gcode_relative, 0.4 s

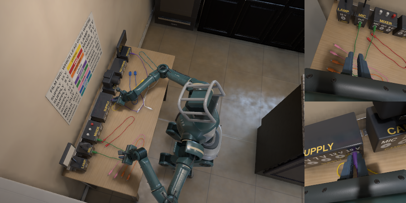R 648 -101 832, 71 -3 -70, -4 -100 1, 11. L 440 328 985, 61 0 -79, 0 -100 0, 12. Base. Camera 188 635 2429, 10 -44 -89, -97 -25 2

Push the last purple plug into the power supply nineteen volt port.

T1 G91 G1 X-7.2 Y1.1 Z-1.4 A0.1 B0.7 C0.0 S0.0
M100 (base) 0.4 0.0 0.0
